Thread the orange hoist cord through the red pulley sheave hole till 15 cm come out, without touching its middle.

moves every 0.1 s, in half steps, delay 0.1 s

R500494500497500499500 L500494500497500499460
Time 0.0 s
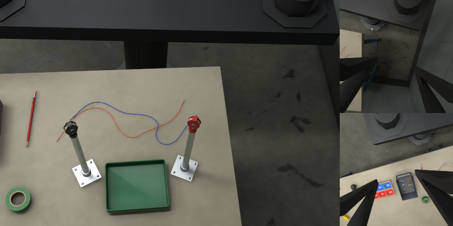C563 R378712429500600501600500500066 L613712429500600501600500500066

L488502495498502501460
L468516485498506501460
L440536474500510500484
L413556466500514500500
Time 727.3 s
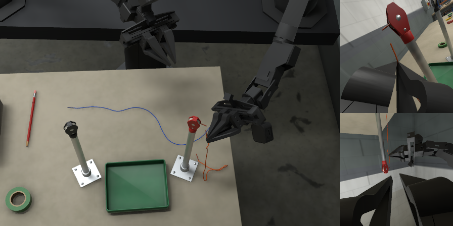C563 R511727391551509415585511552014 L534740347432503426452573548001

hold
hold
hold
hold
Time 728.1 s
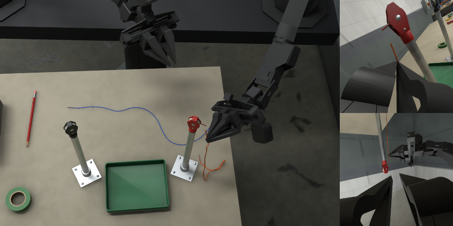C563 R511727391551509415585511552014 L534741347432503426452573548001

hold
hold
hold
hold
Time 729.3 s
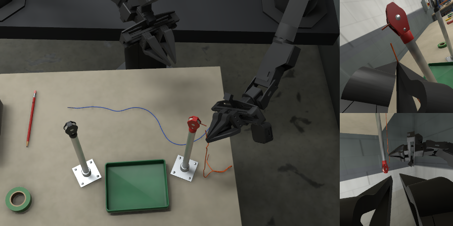C563 R511727391551509415585511552014 L534741347432503426452573548001

hold
hold
hold
hold
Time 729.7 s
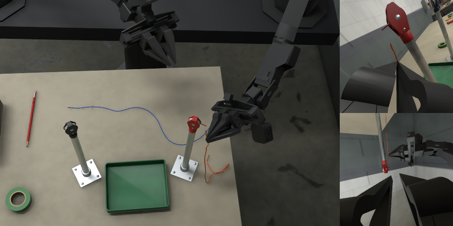C563 R511727391551509415585511552014 L534741347432503426452573548001

hold
hold
hold
hold
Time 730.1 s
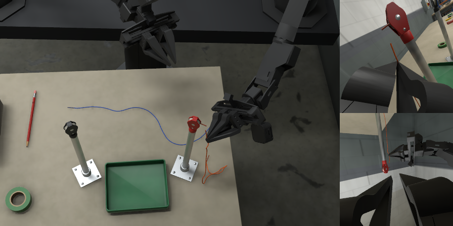C563 R511727391551509415585511552014 L534741347432503426452573548001

hold
hold
hold
hold
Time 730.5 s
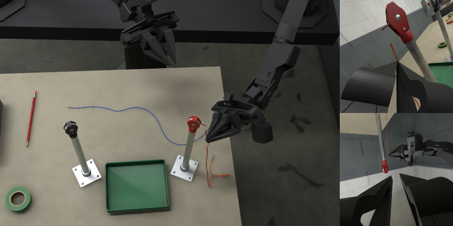C563 R511727391551509415585511552014 L534741347432504426452573548001

hold
hold
hold
hold
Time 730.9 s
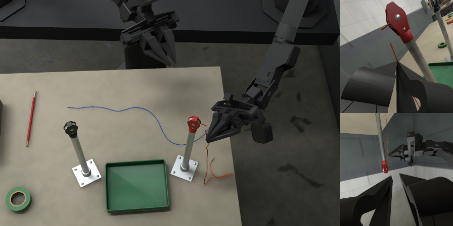C563 R511727391551509415585511552014 L534741347432504426452573548001

hold
hold
hold
hold
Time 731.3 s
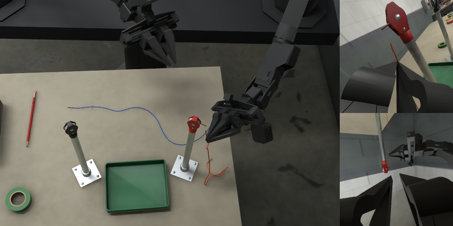C563 R511727391551509415585511552014 L534741347432504426452573548001

hold
hold
hold
hold
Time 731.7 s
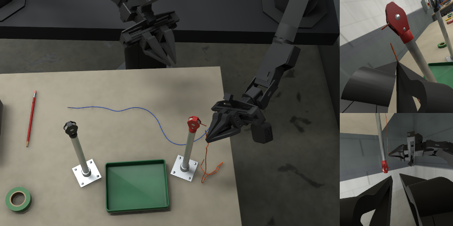C563 R511727391551509415585511552014 L534741347432504426452573548001

hold
hold
hold
hold
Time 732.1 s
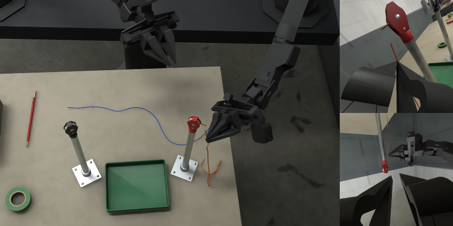C563 R511727391551509415585511552014 L534741347432504426452573548001

hold
hold
hold
hold
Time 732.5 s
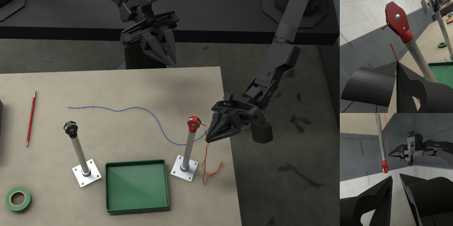C563 R511727391551509415585511552014 L534741347432504426452573548001

hold
hold
hold
hold
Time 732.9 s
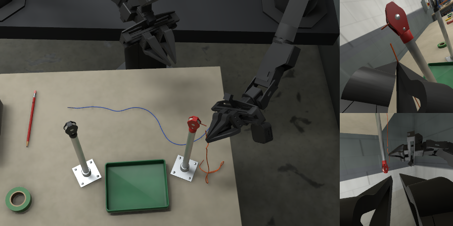C563 R511727391551509415585511552014 L534741347432504426452573548001

hold
hold
hold
hold
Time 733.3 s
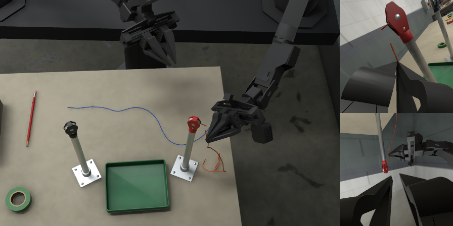C563 R512727391551509415585511552014 L534741347432504426452573548001

hold
hold
hold
hold
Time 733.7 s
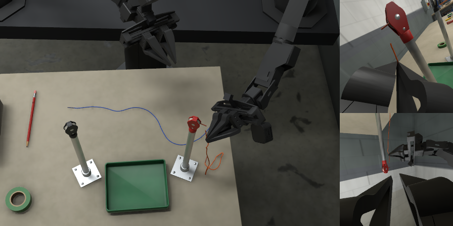C563 R512727391551509415585511552014 L534741347432504426452573548001

hold
hold
hold
hold
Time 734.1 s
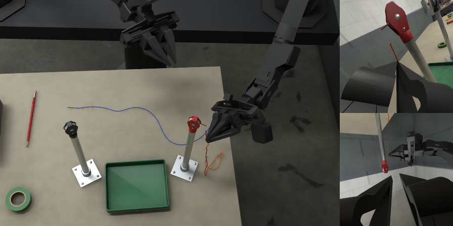C563 R512727391551509415585511552014 L534741347432504426452573548001

hold
hold
hold
hold
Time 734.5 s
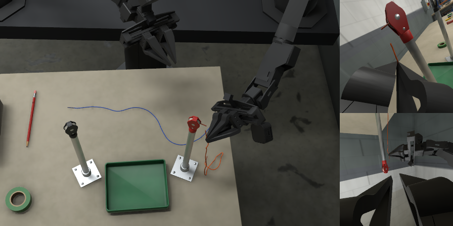C563 R512727391551509415585511552014 L534741347432504426452573548001

hold
hold
hold
hold
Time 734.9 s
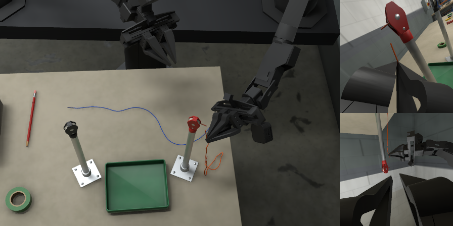C563 R512727391551509415585511552014 L534741347432504426452573548001

hold
hold
hold
hold
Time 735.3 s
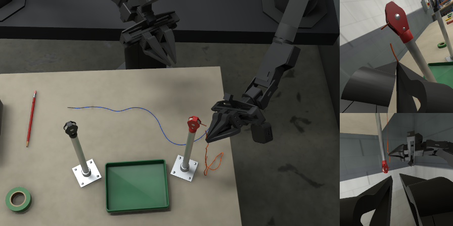C563 R512727391551509415585511552014 L534741347432504426452573548001

hold
hold
hold
hold
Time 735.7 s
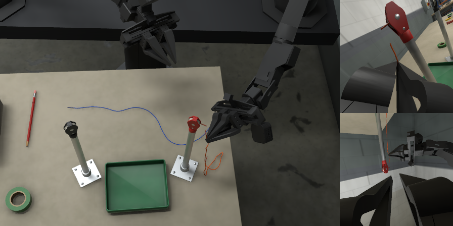C563 R512727391551509415585511552014 L534741347432504426452573548001

hold
hold
hold
hold
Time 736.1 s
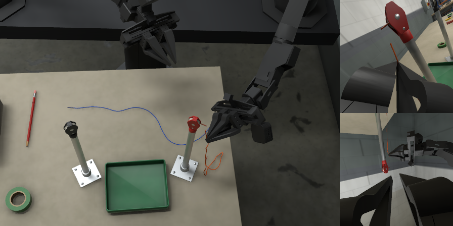C563 R512727391551509415585511552014 L534741347432504426452573548001

hold
hold
hold
hold
hold
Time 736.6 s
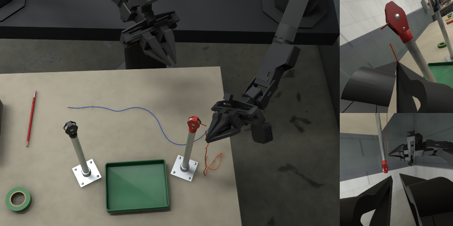C563 R512727391551509415585511552014 L534741347432504426452573548001

hold
hold
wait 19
L511496495497498495500
L512486494494498492500
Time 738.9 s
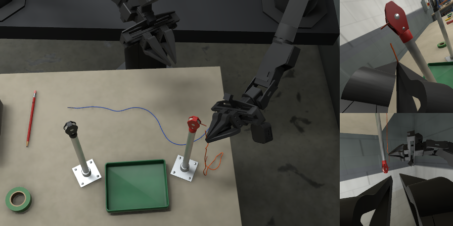C563 R512727391551509415585511552014 L534741347432504427452573548001

L516474492486498487500
L517456489480496483500
L520440487475496481500
L525430487475496481500
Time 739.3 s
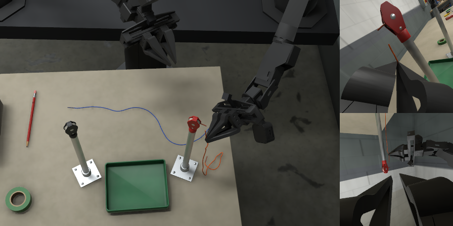C563 R512727391551509415585511552014 L534740346432504426458580543001

L529430487475494481500
L531432486475494481500
L531434486475492481500
L531434486476492483500
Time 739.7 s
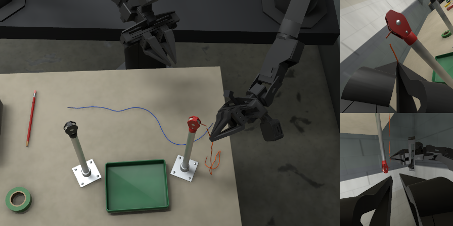C563 R512727391551509415585511552014 L536736345434505425467588535001

L531434486474492484500
L533432485474490484500
L537430485474490484500
L541428484477490485500
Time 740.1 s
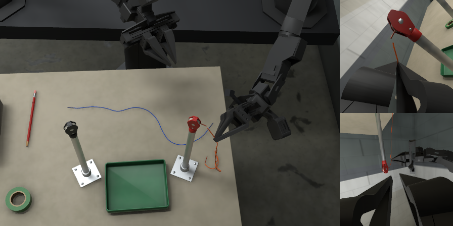C563 R512727391551509415585511552014 L538734344436505423477594525001

L547426483477488485500
L551426481477488485500
L551428481478488487500
L553432480479488490500
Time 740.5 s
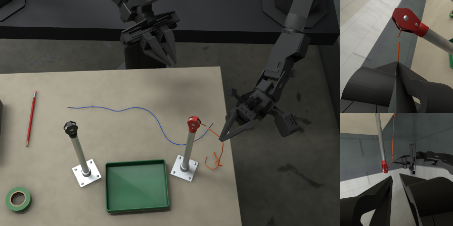C563 R512727391551509415585511552014 L541730343439505421486598516001

L553436480483488493500
L551438481485488497500
hold
hold
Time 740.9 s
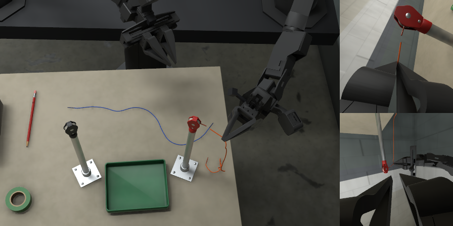C563 R512727391551509415585511552014 L542729342440504420491599512001

L547444483
hold
hold
hold
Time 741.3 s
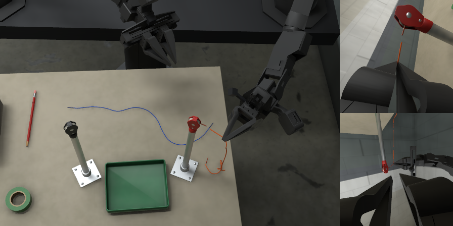C563 R512727391551509415585511552014 L542729342440504420491599512001

hold
hold
hold
hold
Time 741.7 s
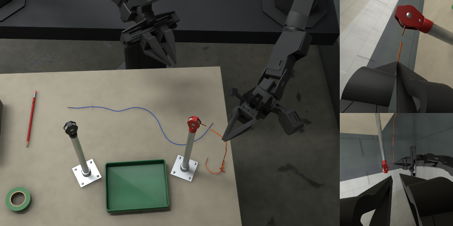C563 R512727391551509415585511552014 L542729342440504420491599512001

hold
hold
hold
hold
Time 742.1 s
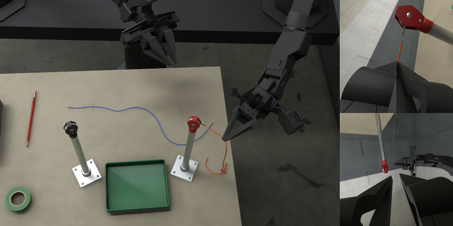C563 R512727391551509415585511552014 L542729342440504420491599512001

hold
hold
hold
hold
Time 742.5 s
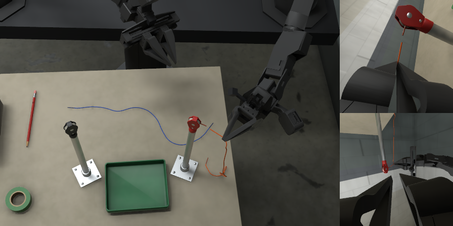C563 R512727391551509415585511552014 L542729342440504420491599512001

hold
hold
hold
hold
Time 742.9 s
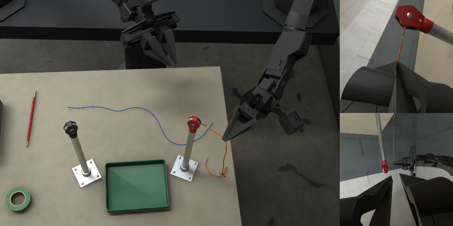C563 R512727391551509415585511552014 L542729342440504420491599512001

hold
hold
hold
hold
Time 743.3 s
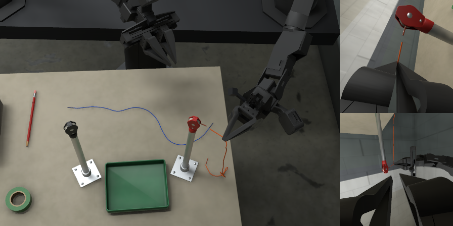C563 R512727391551509415585511552014 L542728342440504420491599512001

hold
hold
hold
hold
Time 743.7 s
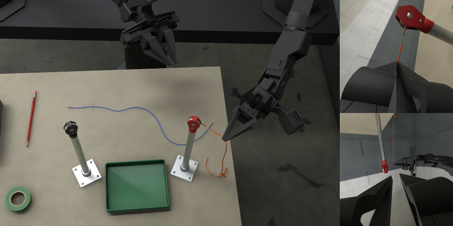C563 R512727391551509415585511552014 L542728342440504420491599512001

hold
hold
hold
hold
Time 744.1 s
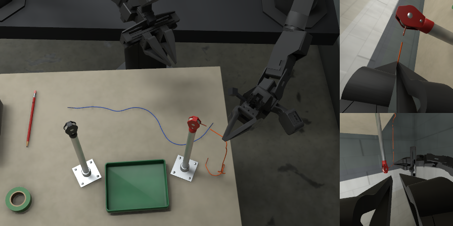C563 R512727391551509415585511552014 L542728342440504420491599512001

hold
hold
hold
hold
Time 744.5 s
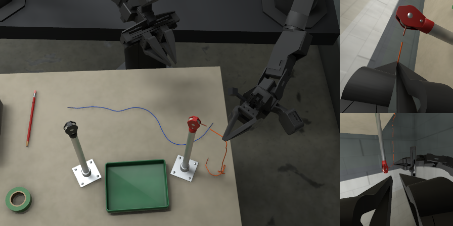C563 R512727391551509415585511552014 L542728342440504420491599512001

hold
hold
hold
hold
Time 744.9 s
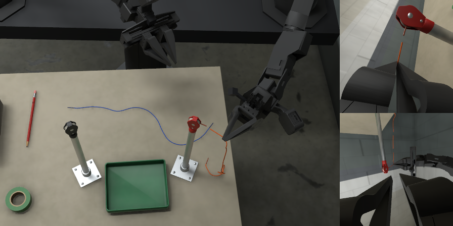C563 R512727391551509415585511552014 L542728342440504420491599512001

hold
hold
hold
hold
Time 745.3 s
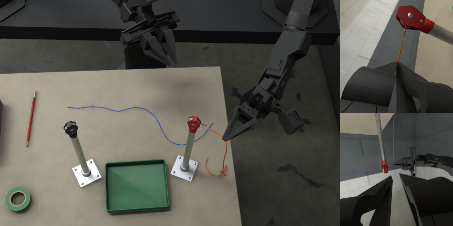C563 R512727391551509415585511552014 L542728342440504420491599512001

hold
hold
hold
hold
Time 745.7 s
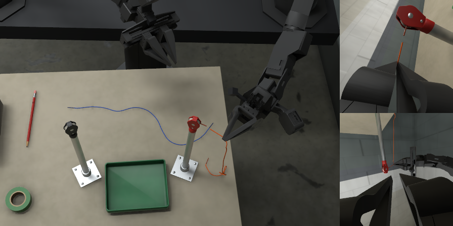C563 R512727391551509415585511552014 L542728342440504420491599512001

hold
hold
hold
hold
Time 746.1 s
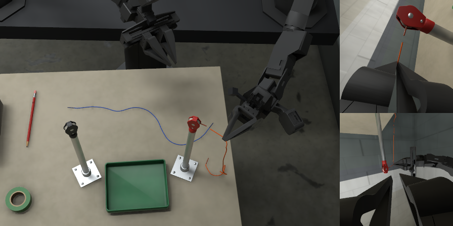C563 R512727391551509415585511552014 L542728342440504420491599512001

hold
hold
hold
hold
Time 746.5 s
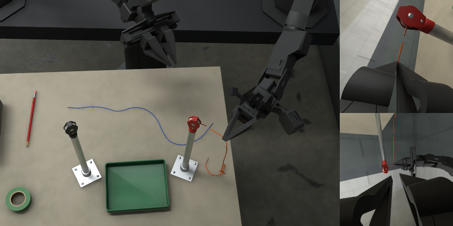C563 R512727391551509415585511552014 L542728342440504420491599512001

hold
hold
hold
hold
